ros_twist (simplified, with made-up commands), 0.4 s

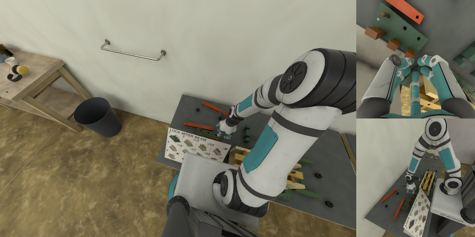R 415 6 178, 0 -1 -100, -33 -94 1, 25, tips 0 -21 147, 19 -6 147, 12 17 147, -12 16 147, -20 -6 147. Base. Camera 6 206 949, 48 14 -86, 29 -96 0

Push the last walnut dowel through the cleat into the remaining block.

twist: {linear: {x: 0.070, y: 0.227, z: -0.075}, angular: {x: 0.00, y: 0.00, z: 0.02}}
gripper: {position: 0.025}
thumb: {thumb_x: 0.000, thumb_y: 0.000, thumb_z: 0.000}
index: {index_x: 0.000, index_y: 0.000, index_z: 0.000}
middle: {middle_x: 0.000, middle_y: 0.000, middle_z: 0.000}
ring: {ring_x: 0.000, ring_y: 0.000, ring_z: 0.000}
little: {little_x: 0.000, little_y: 0.000, little_z: 0.000}
cmd_vel: {linear: {x: 0.000, y: 0.000}, angular: {z: 0.000}}
